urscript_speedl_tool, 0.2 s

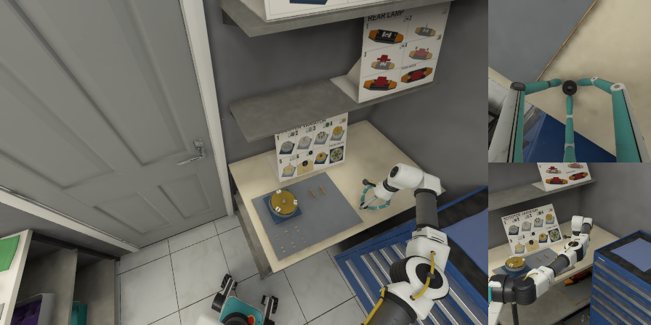R 604 906 370, 0 100 0, 85 0 52, 40, tips 0 -26 199, 22 13 199, -23 13 199. Base. Camera 919, -1 82 58, 100 1 0

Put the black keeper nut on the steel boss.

speedl(in_tool([0.000, 0.000, 0.000, 0.00, 0.00, 0.00]), a=5)
rq_move(205)
set_thumb([0.000, 0.018, 0.000])
set_index([-0.013, -0.007, 0.000])
set_middle([0.017, -0.010, 0.000])
set_base([0.000, 0.000, 0.00])
